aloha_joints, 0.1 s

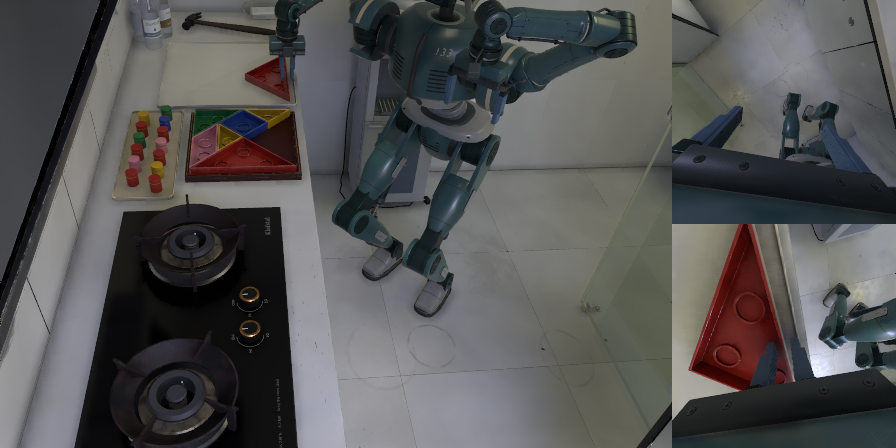R joints 80 136 -86 138 -87 83 -43, 142 -465 30, 0 0 -100, -71 71 0, 20. L joints -9 134 40 109 -40 96 -138, 329 256 294, 0 0 -100, 0 -100 0, 110. Torso joints 262. Base. Camera 1493 732 1021, -60 -43 -67, -62 78 6
[-0.151, 2.334, 0.706, 1.909, -0.701, 1.674, -2.412, 1.00, 1.395, 2.378, -1.500, 2.416, -1.519, 1.442, -0.746, 0.18, 0.262, 0.000, 0.000, 0.000]

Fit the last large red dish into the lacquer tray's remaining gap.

[-0.151, 2.334, 0.706, 1.909, -0.701, 1.674, -2.412, 1.00, 1.395, 2.377, -1.499, 2.416, -1.519, 1.443, -0.745, 0.00, 0.262, 0.000, 0.000, 0.000]
